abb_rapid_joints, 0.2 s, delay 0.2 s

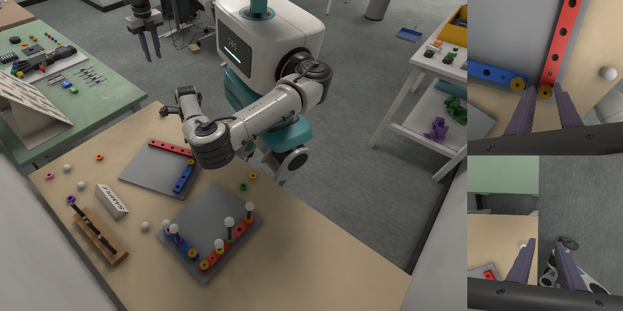R joints 78 92 -62 126 -80 102 112, 308 -400 227, 0 0 -100, -97 -23 0, 35. L joints 87 14 -108 115 -101 75 -101, 312 12 46, 0 0 -100, -39 -92 0, 33. Torso joints 345. Base. Camera 489 645 804, -30 -56 -77, -88 47 0
T_ROB_R: MoveAbsJ [77.9,92.2,-62.2,126.1,-80.3,102.4,111.8], vmax, fine, tool0;
T_ROB_R: g_MoveTo 35.3;
T_ROB_L: MoveAbsJ [87.1,14.0,-107.8,114.7,-100.7,74.6,-100.6], vmax, fine, tool0;
T_ROB_L: g_MoveTo 32.9;
Set_torso [345.2];
Set_base [0.0,0.0,0.0];

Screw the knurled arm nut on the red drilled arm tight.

T_ROB_R: MoveAbsJ [77.8,92.3,-62.3,126.2,-80.4,102.3,111.8], vmax, fine, tool0;
T_ROB_L: MoveAbsJ [84.2,14.7,-105.2,114.6,-102.3,77.5,-50.1], vmax, fine, tool0;
Set_torso [346.2];
Set_base [-0.1,0.0,0.0];
